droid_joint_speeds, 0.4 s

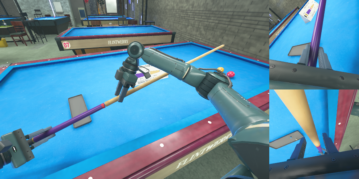R joints 76 39 -64 88 101 -91 -39, 497 -131 233, -9 45 -89, -99 3 11, 46. L joints 41 67 -64 109 -52 14 -114, 495 170 145, 55 -77 -33, -68 -19 -70, 23. Torso joints 373. Base. Head -24 36. Camera 109 -35 556, 74 -33 -59, -41 -91 0

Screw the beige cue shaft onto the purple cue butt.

[-0.13, 0.26, 0.06, 0.56, -0.41, 0.42, -0.18, 0.58, 0.48, -0.06, -0.29, -0.20, -0.10, 0.58, 0.69, 1.00, 0.000, 0.000, 0.000, 0.000, 0.00, 0.00]
